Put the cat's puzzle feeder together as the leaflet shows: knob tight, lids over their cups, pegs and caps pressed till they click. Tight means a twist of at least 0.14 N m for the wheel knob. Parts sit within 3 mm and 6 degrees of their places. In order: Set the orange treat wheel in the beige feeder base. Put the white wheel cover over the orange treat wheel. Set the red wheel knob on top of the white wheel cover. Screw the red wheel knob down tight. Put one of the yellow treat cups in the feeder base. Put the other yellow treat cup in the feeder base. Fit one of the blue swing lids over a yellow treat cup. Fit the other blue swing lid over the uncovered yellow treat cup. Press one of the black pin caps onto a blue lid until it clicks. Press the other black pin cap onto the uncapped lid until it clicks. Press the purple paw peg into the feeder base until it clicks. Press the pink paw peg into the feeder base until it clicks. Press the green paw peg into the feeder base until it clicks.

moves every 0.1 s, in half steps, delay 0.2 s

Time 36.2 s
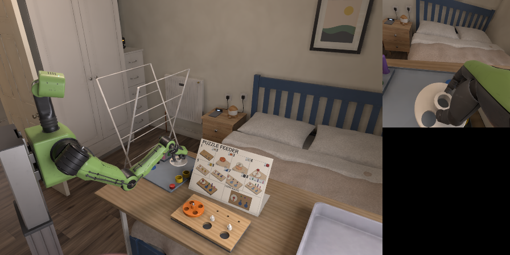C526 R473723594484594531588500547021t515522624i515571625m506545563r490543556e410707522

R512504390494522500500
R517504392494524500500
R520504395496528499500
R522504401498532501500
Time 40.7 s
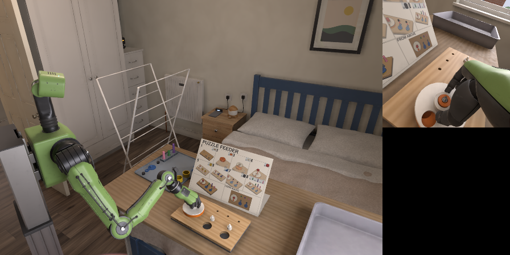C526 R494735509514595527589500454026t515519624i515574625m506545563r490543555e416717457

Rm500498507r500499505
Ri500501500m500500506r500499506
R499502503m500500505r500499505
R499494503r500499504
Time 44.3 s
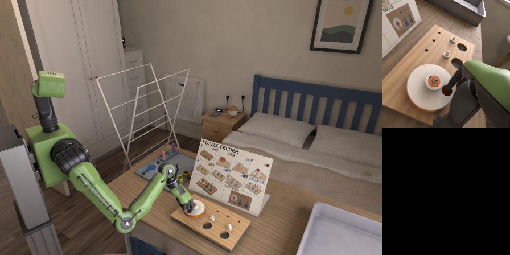C526 R483734506496598522575517436040t515509624i515585625m506543574r490540566e419717464

hold
R500502500
hold
R499502503
hold
R499500503500498500500
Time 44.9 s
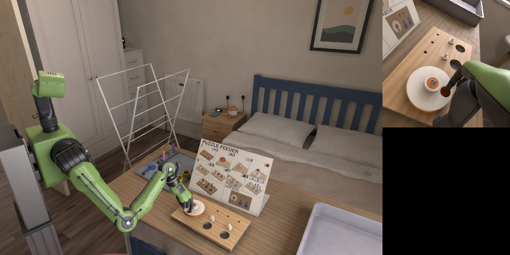C526 R483732506496598521574517435040t515509624i515585625m506543574r490540566e420717465

R501498502499494498500
R501496502498488494500
R499492503495478491500
R496490508496472489500t500505500i500494500
R492492520500470487500
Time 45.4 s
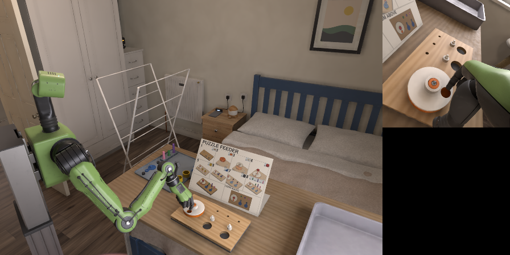C526 R483731506497598521578515439040t515509624i515585625m506543574r490540566e420717464

R488496532500468489500t500505500i500495500
R485502541498466494500t500504500i500496500
R482506551499464498500
R479510561501464497500t500499500i500499500
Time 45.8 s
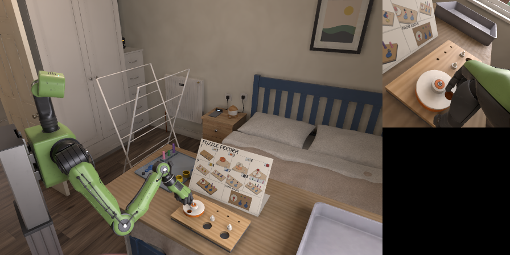C526 R482729510501598519591507458033t515513624i515579625m506543574r490540566e417718462

R479510565501462497500t500504500i500495500m500500499
R477510568501462497500t500502500i500499500m500501500
R477508568501464497500t500505500i500495500
R477508568499464498500t499500500i500502500m500500501
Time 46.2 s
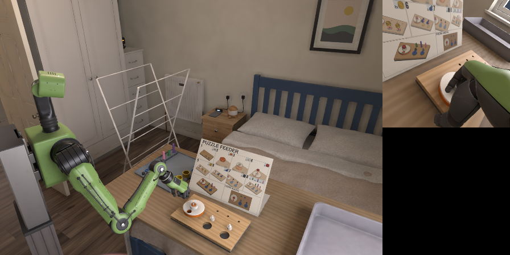C526 R478730522498598518599505485029t515515624i515576625m506543574r490540566e412722469

R477508566497464499500t500499500
R477510566497462497500t500499500
R477510566497462497500
R477508566497464497500
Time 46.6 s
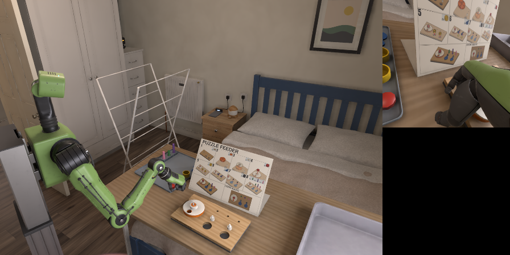C526 R473732536494599516599504513027t515518624i515576625m506544574r490540566e407724480

R477508568497464497500
R477510566496464495500
R480508556496466495500
R482508545496472495500
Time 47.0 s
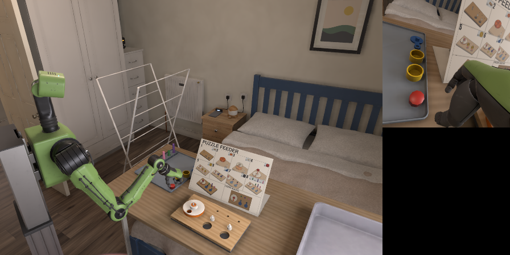C526 R468733550493599511591502540027t515518624i515576625m506543574r490540566e403724491

R488514532499482496500
R492524520500492500500
R495522510
R497512503
